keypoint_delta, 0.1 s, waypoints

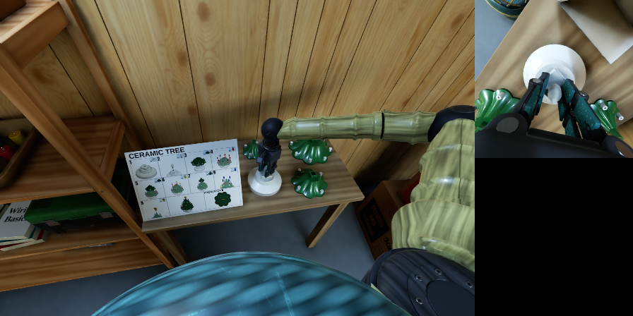R 129 748 578, 0 100 -1, -59 1 81, 28. Base. Head -19 49. Camera 848, 0 76 65, 100 0 0

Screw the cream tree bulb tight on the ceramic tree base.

R500499499518500536479499469 B500500500 E501500
